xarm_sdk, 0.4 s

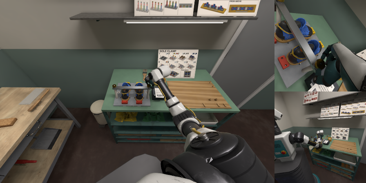R 545 -435 155, 0 1 -100, 100 -1 0, 18, tips 17 24 107, 17 69 108, 7 44 70, -10 42 62, -21 41 55. Base. Head -30 45. Camera 62 -46 710, 61 -35 -71, -50 -87 0
arm.set_servo_cartesian([544.7, -434.6, 154.7, -179.9, -0.4, 89.7])
arm.set_gripper_position(162)
arm.move_thumb(17.1, 23.7, 107.0)
arm.move_index(17.1, 69.4, 108.0)
arm.move_middle(6.6, 44.5, 69.8)
arm.move_ring(-10.0, 42.1, 61.8)
arm.move_little(-21.3, 40.9, 55.5)
base.move(0.0, 0.0, 0.0)
head.move(-30.0, 44.9)

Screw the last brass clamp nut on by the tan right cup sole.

arm.set_servo_cartesian([544.7, -434.7, 154.7, -179.8, -0.4, 89.6])
arm.set_gripper_position(127)
arm.move_thumb(2.5, 26.9, 106.5)
arm.move_index(31.6, 66.1, 107.5)
arm.move_middle(6.6, 44.5, 69.4)
arm.move_ring(-10.1, 42.0, 61.9)
arm.move_little(-21.2, 41.0, 55.1)
base.move(-0.1, -0.1, 0.0)
head.move(-29.9, 44.9)
